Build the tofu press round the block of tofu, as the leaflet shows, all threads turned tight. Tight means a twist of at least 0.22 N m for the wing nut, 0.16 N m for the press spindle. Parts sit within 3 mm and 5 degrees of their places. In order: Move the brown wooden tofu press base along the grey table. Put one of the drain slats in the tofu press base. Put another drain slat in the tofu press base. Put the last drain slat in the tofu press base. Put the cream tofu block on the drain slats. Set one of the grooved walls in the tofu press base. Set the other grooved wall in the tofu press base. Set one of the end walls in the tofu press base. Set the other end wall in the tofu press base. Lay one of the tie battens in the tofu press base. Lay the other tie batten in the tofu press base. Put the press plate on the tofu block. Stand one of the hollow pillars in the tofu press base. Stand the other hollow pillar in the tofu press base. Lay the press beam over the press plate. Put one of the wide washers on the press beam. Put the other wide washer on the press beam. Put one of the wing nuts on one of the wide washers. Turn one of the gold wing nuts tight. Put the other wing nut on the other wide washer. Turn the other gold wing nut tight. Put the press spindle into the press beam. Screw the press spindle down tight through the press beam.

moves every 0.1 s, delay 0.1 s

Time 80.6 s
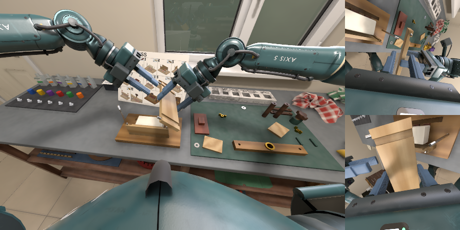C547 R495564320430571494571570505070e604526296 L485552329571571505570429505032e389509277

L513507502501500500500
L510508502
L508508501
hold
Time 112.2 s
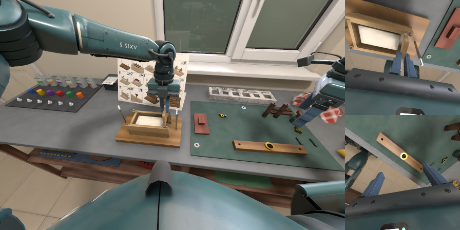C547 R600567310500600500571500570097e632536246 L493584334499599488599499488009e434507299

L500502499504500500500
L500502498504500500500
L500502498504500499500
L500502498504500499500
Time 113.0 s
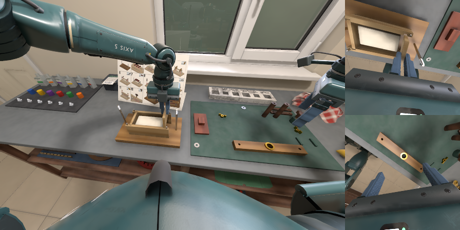C547 R600567310500600500571500570097e632536246 L493585333500600496599500488009e432504298

hold
hold
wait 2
L500492500501501500500
L499486499
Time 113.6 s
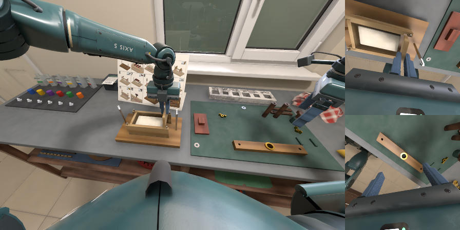C547 R600567310500600500571500570097e632536246 L493585333500600496599499488009e432504298

L499489499501500500500
L500496500
hold
hold
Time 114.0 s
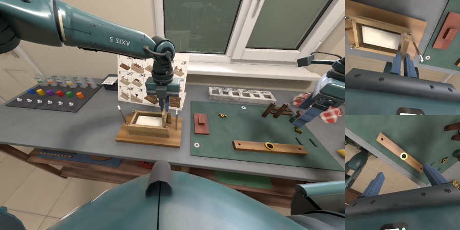C547 R600567310500600500571500570097e632536246 L493580333500600498599500488009e431502296

L500500500503500500500
L500501501506500500500
hold
L500500500502500499500
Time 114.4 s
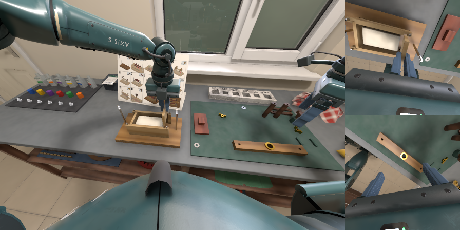C547 R600567310500600500571500570097e632536246 L493581333500600503599500488009e431501296

hold
L500500500500500500500
hold
L500502501497500501500
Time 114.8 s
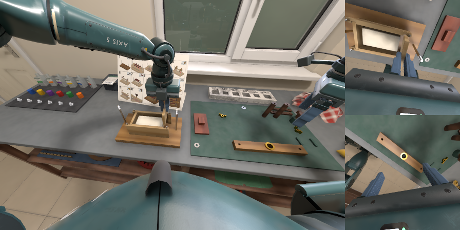C547 R600567310500600500571500570097e632536246 L493581333501600504599500488009e431500295

L500503502494500501500
L501504502493500500500
L500504502494500500500
L500504501
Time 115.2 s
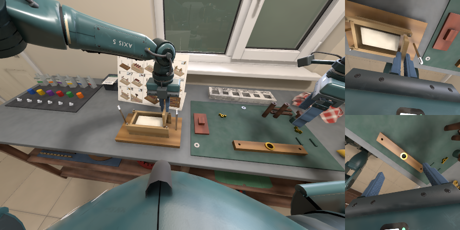C547 R600567310500600500571500570097e632536246 L493582334500600495599499488009e432504298

L500504501
L500504500
L500504500501500500500
L500503500503500500500
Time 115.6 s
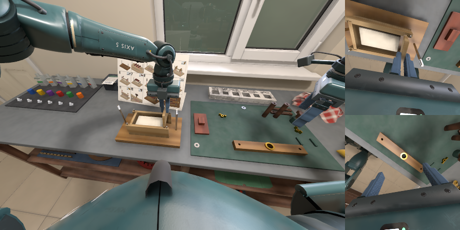C547 R600567310500600500571500570097e632536246 L493584334500600494599499488009e433505298

L500501499504500500500
L499501498504500500500
L499502499504500499500
L500502499503500499500
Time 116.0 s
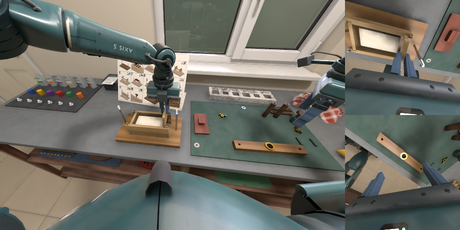C547 R600567310500600500571500570097e632536246 L493585334500600500599500488009e432504297

L500502499503500500500
L500504499
L500504499
L500503500
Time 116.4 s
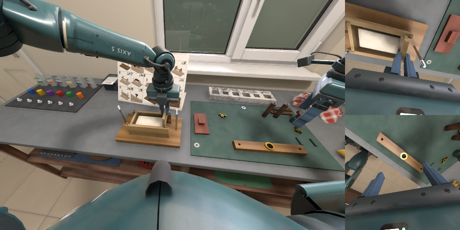C547 R600567310500600500571500570097e632536246 L493586333500600503599500488009e431503297

hold
hold
hold
L500508500501500500500
L500516500
